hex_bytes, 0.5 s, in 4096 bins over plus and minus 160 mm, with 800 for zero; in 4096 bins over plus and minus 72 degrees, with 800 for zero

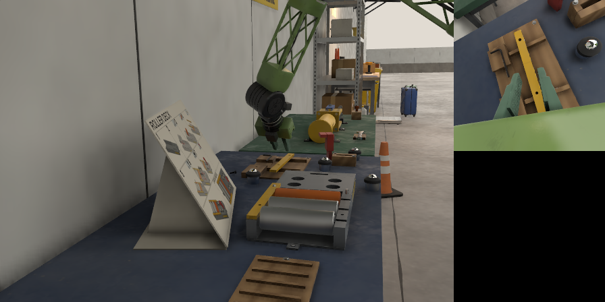R 175 309 1488, 28 74 61, 89 5 -46, 31. Base. Camera 384, -1 21 98, 100 3 0

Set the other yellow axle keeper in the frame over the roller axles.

8347CE8F782A837777B2A800800800
